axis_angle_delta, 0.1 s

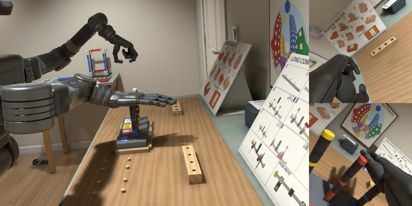R 535 -78 84, 44 0 -90, 90 0 44, 29, tips 55 104 74, 27 143 97, 5 153 102, -18 145 98, -40 123 85. L 442 418 214, 0 0 -100, -100 0 0, 15, tips 17 -26 107, 17 -68 108, 6 -43 74, -9 -40 66, -21 -39 59. Base. Camera 581 -996 371, -2 97 -24, 100 0 -10

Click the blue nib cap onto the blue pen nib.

right position: 0.4 1.8 2.7; rotation: 0.06 -0.99 -0.09 1.8; gripper: 2.9; thumb: 0.0 0.0 0.0; index: 0.0 0.0 0.0; middle: 0.0 0.0 0.0; ring: 0.0 -0.1 0.1; little: 0.0 0.0 0.0
left position: 0.2 0.0 0.0; gripper: 1.5; middle: 0.0 0.0 0.0; ring: 0.0 0.0 0.0; little: 0.0 0.0 0.0
base: 0.0 0.0 0.0
